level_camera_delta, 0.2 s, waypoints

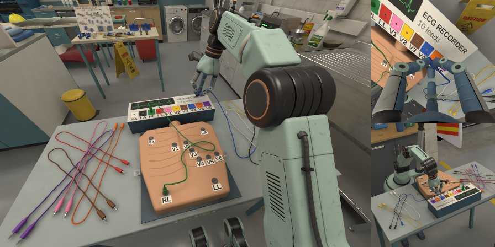R 65 335 521, -23 97 -9, 91 24 34, 10, tips 0 -18 147, 11 1 145, -11 1 146. Base. Head -13 46. Camera 484, 0 72 70, 100 0 0

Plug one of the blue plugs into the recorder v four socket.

R488495497507495483490t500500500i485499493m515498492 E500500
